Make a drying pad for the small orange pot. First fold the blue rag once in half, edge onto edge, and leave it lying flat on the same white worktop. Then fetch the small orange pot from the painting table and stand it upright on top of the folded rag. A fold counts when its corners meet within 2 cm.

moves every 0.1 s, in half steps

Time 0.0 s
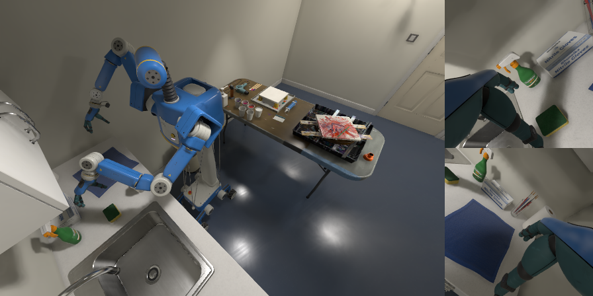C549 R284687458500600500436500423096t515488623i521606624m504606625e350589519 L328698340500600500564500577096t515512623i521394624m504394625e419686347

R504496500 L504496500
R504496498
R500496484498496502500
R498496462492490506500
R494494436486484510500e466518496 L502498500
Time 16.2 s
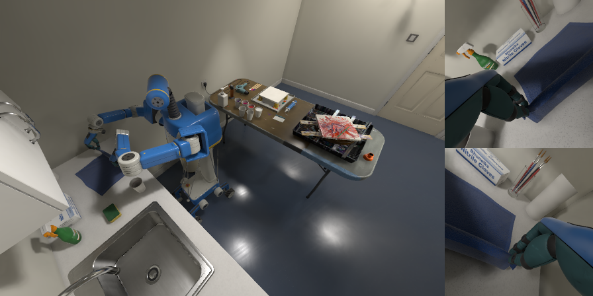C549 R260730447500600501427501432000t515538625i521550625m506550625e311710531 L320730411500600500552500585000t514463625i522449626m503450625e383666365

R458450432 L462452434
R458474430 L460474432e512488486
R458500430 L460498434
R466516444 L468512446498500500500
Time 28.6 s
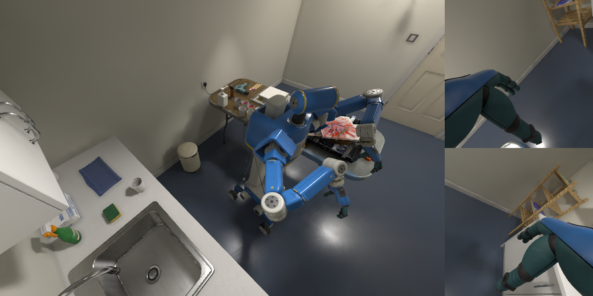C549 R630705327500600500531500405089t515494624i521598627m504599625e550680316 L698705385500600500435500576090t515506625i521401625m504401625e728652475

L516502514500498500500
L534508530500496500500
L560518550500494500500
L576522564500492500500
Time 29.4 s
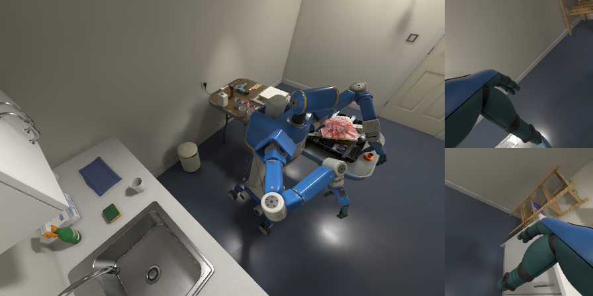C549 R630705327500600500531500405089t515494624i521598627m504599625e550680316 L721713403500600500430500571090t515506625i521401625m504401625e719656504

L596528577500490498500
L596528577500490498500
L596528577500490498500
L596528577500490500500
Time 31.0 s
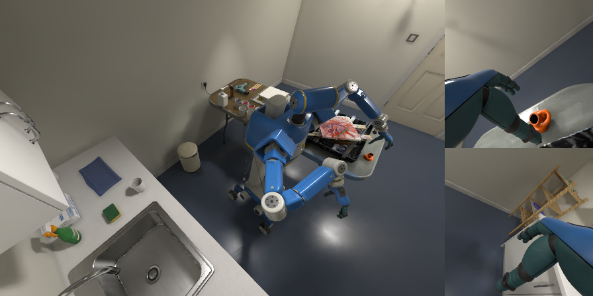C549 R630705327500600500531500405089t515494624i521598627m504599625e550680316 L792748458500600500415500553090t515506625i521401625m504401625e713660515

L550596542
L542588534500494498500
L532570528
L522548520
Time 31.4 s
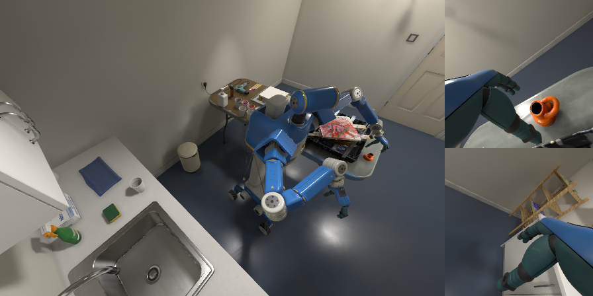C549 R630705327500600500531500405089t515494624i521598627m504599625e550680316 L800766465500600500413500550090t515506625i521401625m504401625e720668508

L510522510
hold
L498496500
hold
hold
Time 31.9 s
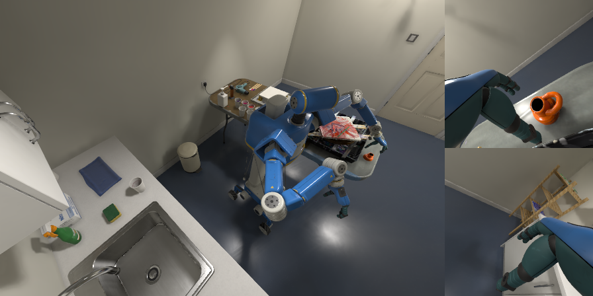C549 R630705327500600500531500405089t515494624i521598627m504599625e550680316 L802769466500600500413500550090t515506625i521401625m504401625e721671507

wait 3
L496494498
hold
hold
L498494500
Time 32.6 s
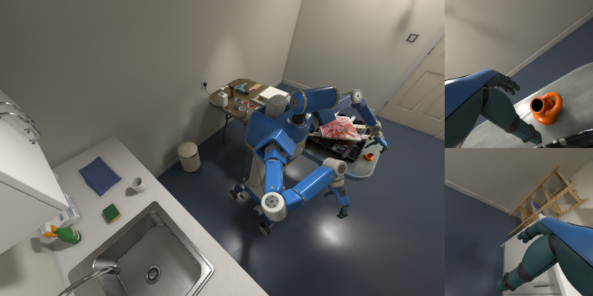C549 R630705327500600500531500405089t515494624i521598627m504599625e550680316 L802769466500600500413500550090t515506625i521401625m504401625e721671507

hold
hold
L496508492500496500500
L496522482500494500500
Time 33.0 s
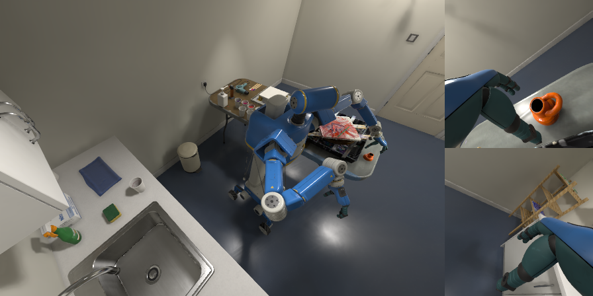C549 R630705327500600500531500405089t515494624i521598627m504599625e550680316 L802770465500600500412500548090t515506625i521401625m504401625e722671506

L494536476500492500500e520512466
L496542480500492500500e520512462
L496544486e520518464
L496542494
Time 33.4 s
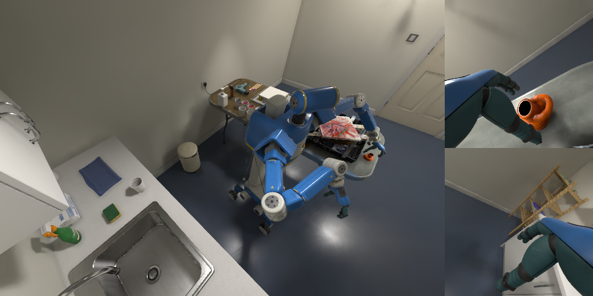C549 R630705327500600500531500405089t515494624i521598627m504599625e550680316 L802778462500600500411500545090t515506625i521401625m504401625e725673500

L496540500
L496538500
L496534500
L498526500
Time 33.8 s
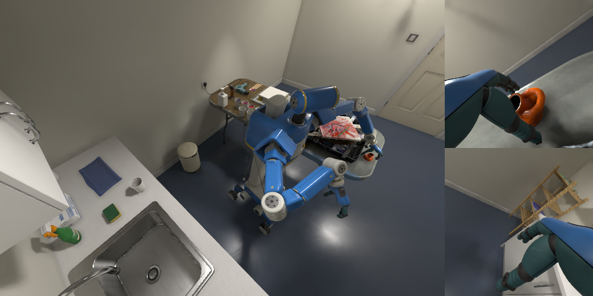C549 R630705327500600500531500405089t515494624i521598627m504599625e550680316 L801786462500600500411500545090t515506625i521401625m504401625e727679498

L496516502
hold
hold
L498496500
hold
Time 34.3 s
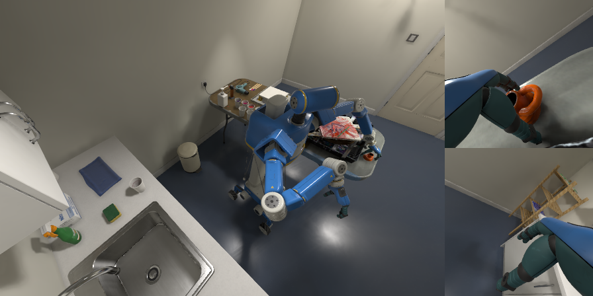C549 R630705327500600500531500405089t515494624i521598627m504599625e550680316 L801788462500600500411500545090t515506625i521401625m504401625e727681497

hold
hold
Lt500495500i500506500m500505500
hold
Li500506500m500505500
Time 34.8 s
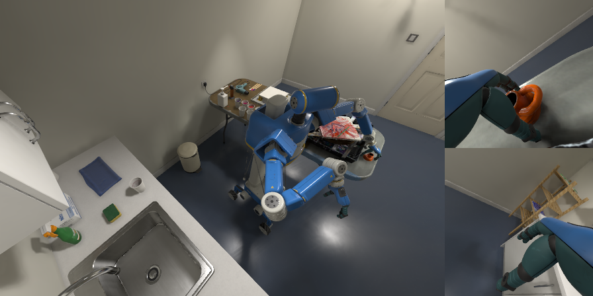C549 R630705327500600500531500405089t515494624i521598627m504599625e550680316 L801788462500600500411500545082t515502625i521405625m504404625e727681497

Lt500496500i500506500m500505500
Lt500496500i500506500m500505500
Lt500496500i500506500m500505500
Lt500496500i500506500m500505500
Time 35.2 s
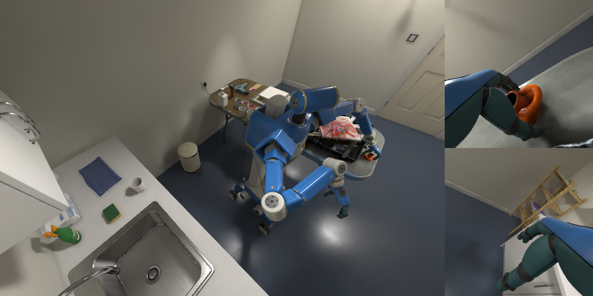C549 R630705327500600500531500405089t515494624i521598627m504599625e550680316 L801788462500600500411500545072t515498625i521412625m504410625e727681497

Lt500496500i500506500m500505500
Lt500496500i500506500m500505500
Lt500496500i500505500m500505500
Lt500501500i500500501m500505500
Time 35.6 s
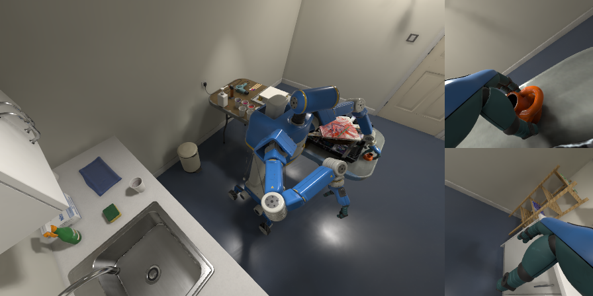C549 R630705327500600500531500405089t515494624i521598627m504599625e550680316 L801788462500600500411500545064t515495625i521417625m504415625e727681497

Lm500505500
Lm500505500
Lt500493500i500504499m500501500
Lt501480499i500511498m500503499
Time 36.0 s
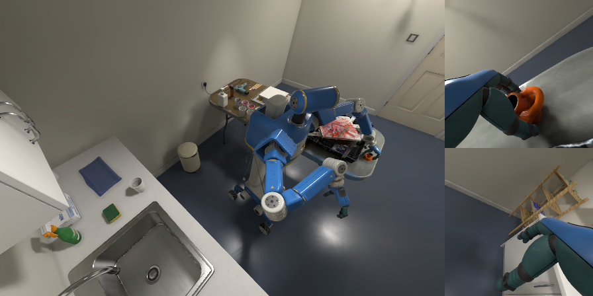C549 R630705327500600500531500405089t515494624i521598627m504599625e550680316 L801788462500600500411500545062t515495625i521418626m504419625e727681497

Lt501469496i499518497m500507498
Lt502468496i499519497m500510498
Lt502468495i499521497m500512498
Lm501513498
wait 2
L498476500
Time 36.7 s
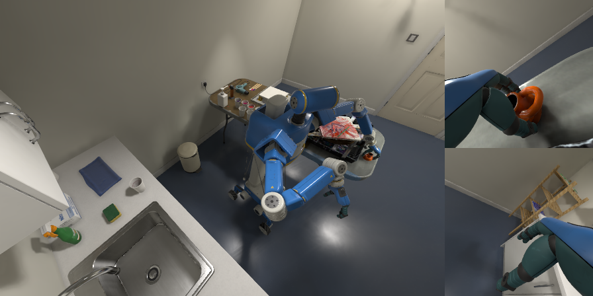C549 R630705327500600500531500405089t515494624i521598627m504599625e550680316 L801788462500600500411500545058t515493625i521419625m504419625e727681497

L498452500
L498420500
L494400500
L492386496
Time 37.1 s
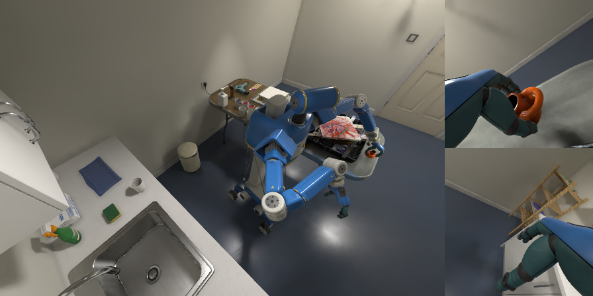C549 R630705327500600500531500405089t515494624i521598627m504599625e550680316 L802779462500600500411500545058t516492625i521420625m504419625e725672500

L486384494
L476386486
L466388478500502500500
L452396464500504500500
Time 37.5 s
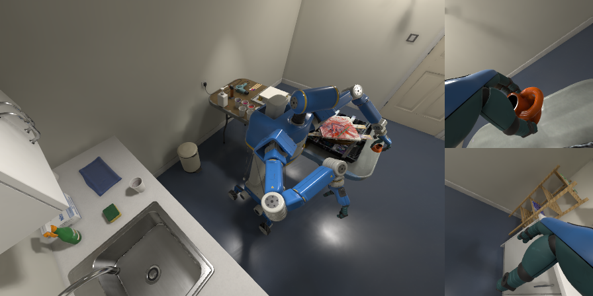C549 R630705327500600500531500405089t515494624i521598627m504599625e549680316 L799757460500600500411500545058t516492625i521420625m504419625e718662509

L442404456500504500500
L428416446500506500500
L420428440500506502500
L412442431500508502500
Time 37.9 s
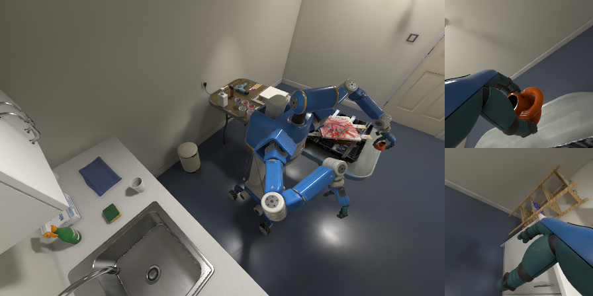C549 R630705327500600500531500405089t515494624i521598627m504599625e550680316 L786739450500600500412500548058t516492625i521420625m504419625e710658517

L408450427500508502500e486500516
L406454427498508500500
L406454427498508500500
L406456429500508500500
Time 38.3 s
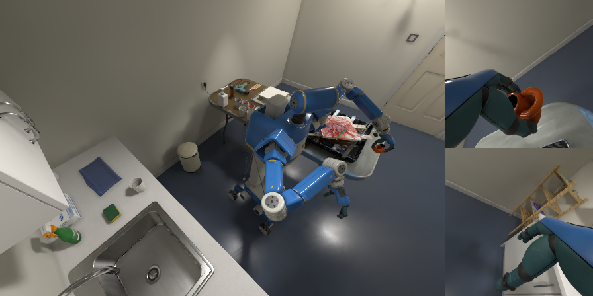C549 R630705327500600500531500405089t515494624i521598627m504599625e550680316 L769730436500600500415501553058t516492625i521420625m504419625e708658519

L406456427500508500500
L404456427500508502500
L406456427500506502500
L406454427500506500500
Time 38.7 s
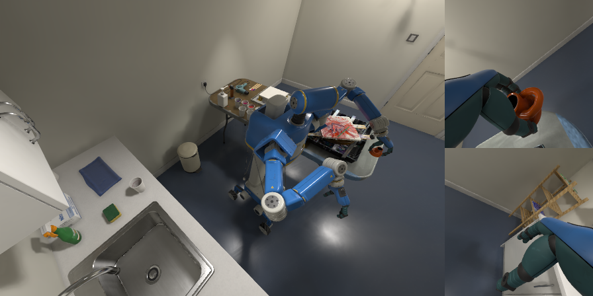C549 R630705327500600500531500405089t515494624i521598627m504599625e550680316 L751723422500600500418500557058t516492625i521420625m504419625e710657516

L406454427500508500500
L406454427500508500500
L406456427500508502500
L410458431500508500500e532474432
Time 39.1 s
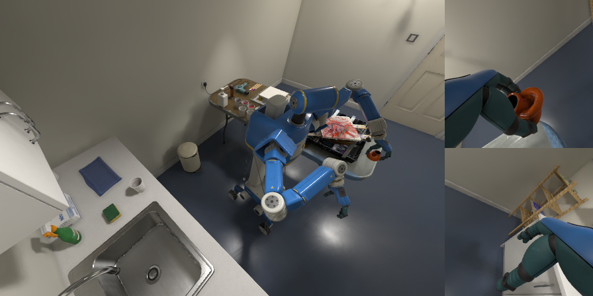C549 R630705327500600500531500405089t515494624i521598627m504599625e550680316 L736715410500600500420500560058t516492625i521420625m504419625e717655507

L420462440500506500500
L436468454500506500500
L454478468
L476486484
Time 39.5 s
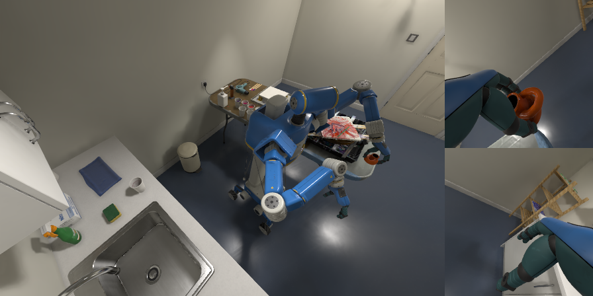C549 R630705327500600500531500405089t515494624i521598627m504599625e550680316 L721709398500600500423500563058t516492625i521420625m504419625e721650496

hold
hold
hold
hold
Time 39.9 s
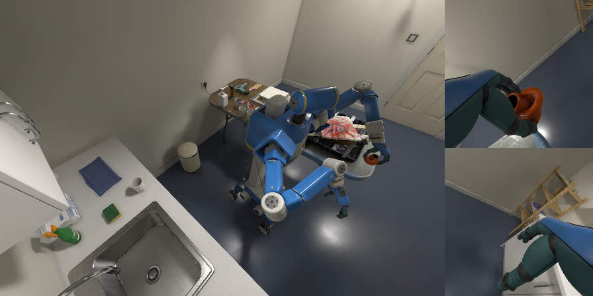C549 R630705327500600500531500405089t515494624i521598627m504599625e550680316 L720708397500600500423500563058t516492625i521420625m504419625e721650495

hold
L498498504
hold
hold
hold
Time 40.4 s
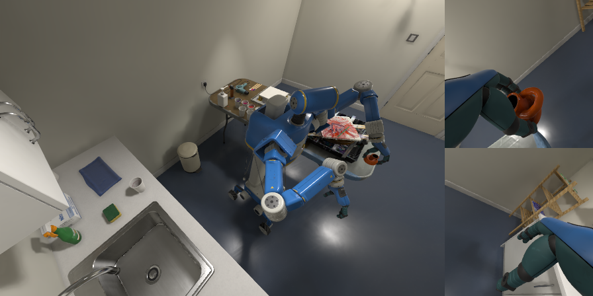C549 R630705327500600500531500405089t515494624i521598627m504599625e550680316 L720709398500600500423500563058t516492625i521420625m504419625e721650495

Lt501468495m500512497
B500500496
B500498489
B499496481
B499494473
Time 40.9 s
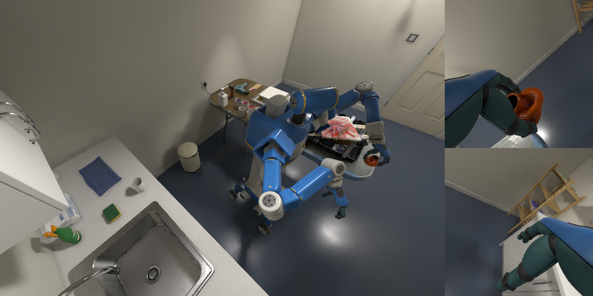C549 R628705327500600500529500404089t515494624i521598627m504599625e545680317 L719709395500600500424500565058t515492625i521420625m504419625e722650491

B499493465
L494496498 B499491458
B498490450
B497488444
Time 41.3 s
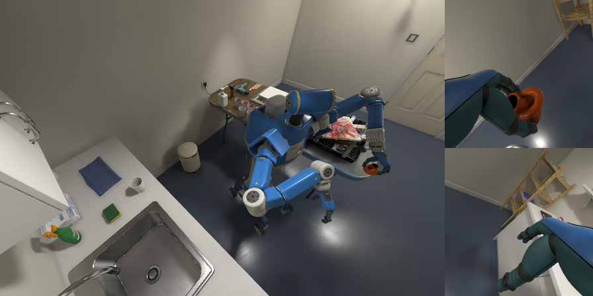C549 R609705322500600500516500401089t515494624i521598627m504599625e527680322 L708709378500600500433500574058t515492625i521420625m504419625e723650474

B497487438
B497486432
B497486427
B497484422
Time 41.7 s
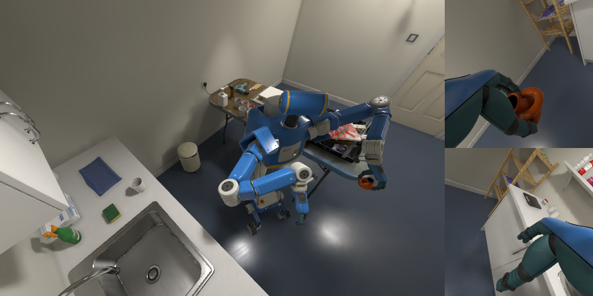C549 R579705319500600500497500400089t515494624i521598627m504599625e499680336 L687709355500600500449500586058t515492625i521420625m504419625e721650446

B497484420
B496483417
L496494504498500500500 B496483414
B496482414
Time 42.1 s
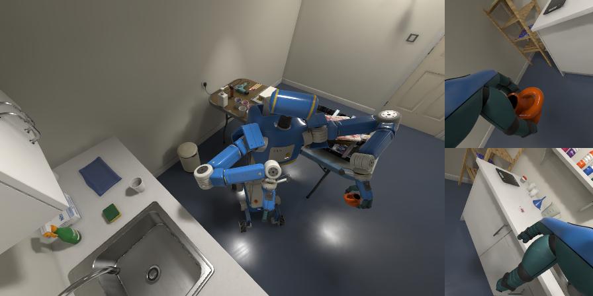C549 R547705322500600500476500403089t515494624i521598627m504599625e469680359 L661709335500600500467500595058t515492625i521420625m504419625e711650414

B496482412
L498496502 B496482414
B496483415
B496483416
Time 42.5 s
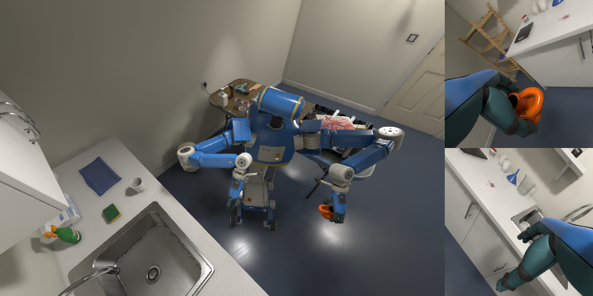C549 R506705338500600500450500413089t515494624i521598627m504599625e444680391 L619709318500600500495500600058t515492625i521420625m504419625e692650383

B496484420
B497485423
B497485426
B497486432
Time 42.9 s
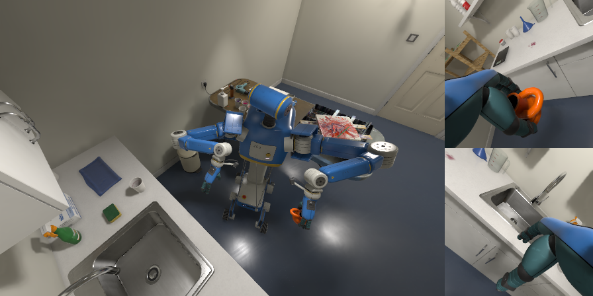C549 R478705358500600500432500427089t515494624i521598627m504599625e429680423 L583709314500600500518500598058t515492625i521420625m504419625e669650360

B497487437
B498488442
B498490450
B498491457
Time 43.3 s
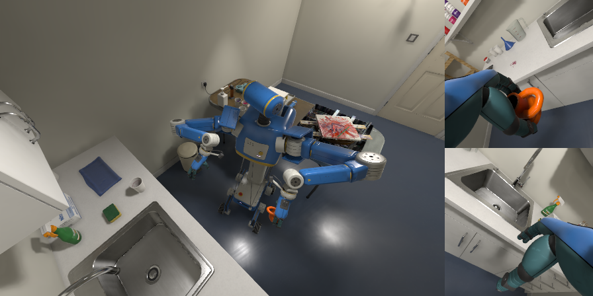C549 R461705376500600500421500438089t515494624i521598627m504599625e423680450 L558709315500600500533500595058t515492625i521420625m504419625e649650347

B498493464
B499494472
B500496479
B500498488
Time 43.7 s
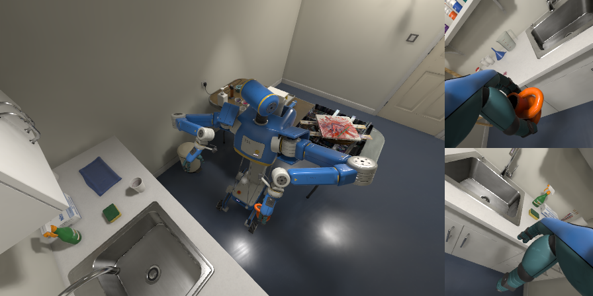C549 R452705388500600500416500446089t515494624i521598627m504599625e422680463 L543709318500600500542500591058t515492625i521420625m504419625e637650342

B501499494
B504497493
B511493485
B518489475
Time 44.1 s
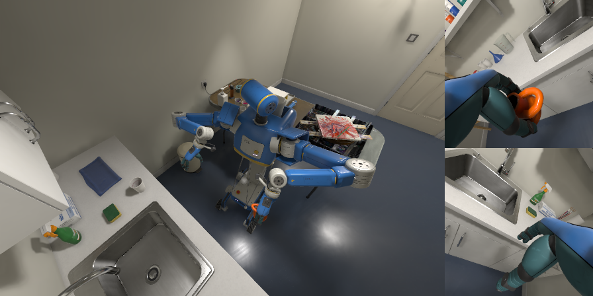C549 R450705391499600500414499449089t515494624i521598627m504599625e420680467 L538709318499600500545501589058t515492625i521420625m504419625e632650339

B525484465
B530479456
B536475447
B541472439
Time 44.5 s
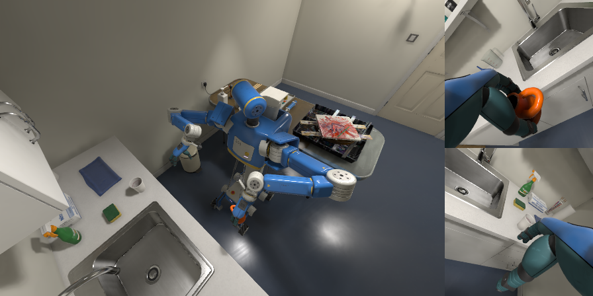C549 R428705400500600500408500460089t515494624i521598627m504599625e409680480 L507709316499600500556500583058t515492625i521420625m504419625e603650326

B546469432
B549466427
B552463422
B554462419
